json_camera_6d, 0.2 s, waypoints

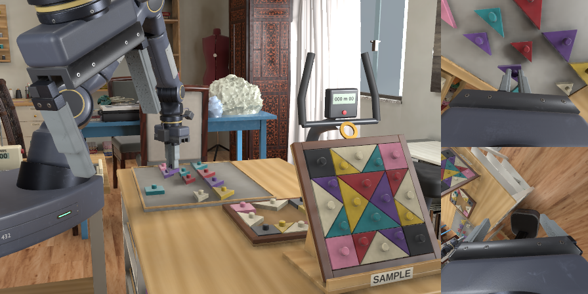R -103 -17 470, 20 84 51, -41 54 -74, 110. L -150 53 1445, 1 98 19, 77 12 -63, 14. Base. Camera 1197, -1 -98 -19
{"right": {"position": [-0.103, -0.017, 0.470], "rotation": [0.892, 0.064, -0.448, -0.409, 0.541, -0.735], "gripper": 0.110}, "left": {"position": [-0.150, 0.053, 1.445], "rotation": [0.642, -0.152, 0.752, 0.767, 0.120, -0.631], "gripper": 0.014}, "base": [0.000, 0.000, 0.000]}

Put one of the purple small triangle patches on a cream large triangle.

{"right": {"position": [-0.103, -0.017, 0.470], "rotation": [0.892, 0.065, -0.448, -0.408, 0.542, -0.734], "gripper": 0.110}, "left": {"position": [-0.129, 0.051, 1.412], "rotation": [0.688, -0.144, 0.712, 0.726, 0.130, -0.675], "gripper": 0.012}, "base": [0.000, 0.000, 0.000]}
